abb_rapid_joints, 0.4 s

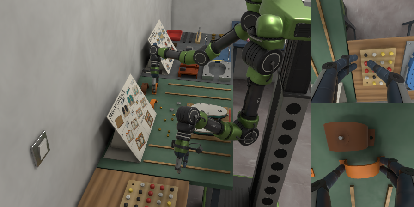R joints 22 39 48 36 -104 66, 636 -378 27, 0 -1 -100, 9 -100 1, 80, tips 0 -49 146, 12 48 147, -12 48 147. L joints 33 -3 130 -29 -96 -143, 358 460 152, 0 0 -100, 16 99 0, 22, tips 0 20 145, 12 -19 147, -12 -19 147. Torso joints 638. Base. Camera 270 1446 1139, 16 -81 -56, -98 -19 0
T_ROB_R: MoveAbsJ [21.9,38.7,47.8,35.9,-103.7,66.4], vmax, fine, tool0;
T_ROB_R: g_MoveTo 80.0;
T_ROB_R: Set_thumb [0.0,-48.8,145.6];
T_ROB_R: Set_index [11.5,48.5,146.7];
T_ROB_R: Set_middle [-11.5,48.1,146.6];
T_ROB_L: MoveAbsJ [32.6,-3.4,129.8,-28.8,-96.2,-142.9], vmax, fine, tool0;
T_ROB_L: g_MoveTo 21.7;
T_ROB_L: Set_thumb [0.0,19.8,145.5];
T_ROB_L: Set_index [11.5,-19.0,146.9];
T_ROB_L: Set_middle [-11.5,-19.0,146.6];
Set_torso [637.6];
Set_base [0.0,0.0,0.0];

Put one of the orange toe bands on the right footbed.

T_ROB_R: g_MoveTo 61.8;
T_ROB_R: Set_thumb [0.0,-27.1,143.4];
T_ROB_R: Set_index [11.5,31.3,145.7];
T_ROB_R: Set_middle [-11.5,30.2,145.6];
T_ROB_L: g_MoveTo 22.0;
T_ROB_L: Set_thumb [0.0,20.1,145.5];
T_ROB_L: Set_index [11.5,-18.9,146.9];
T_ROB_L: Set_middle [-11.5,-19.1,147.1];
Set_base [0.2,-0.1,0.0];
